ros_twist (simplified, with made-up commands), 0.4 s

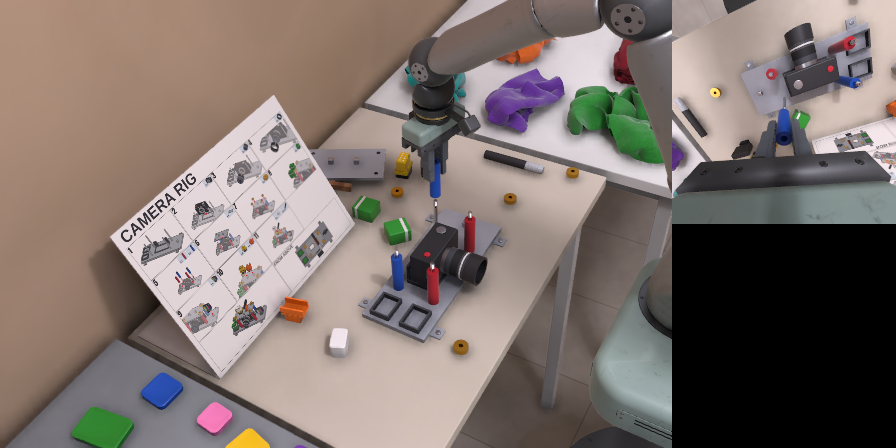R 506 -6 178, 0 0 -100, 25 97 0, 19. Base. Camera -24 941 1063, 47 -57 -68, -83 -55 -10

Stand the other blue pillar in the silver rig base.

twist: {linear: {x: 0.000, y: 0.000, z: -0.024}, angular: {x: 0.00, y: 0.00, z: 0.00}}
gripper: {position: 0.014}
cmd_vel: {linear: {x: 0.000, y: 0.000}, angular: {z: 0.000}}
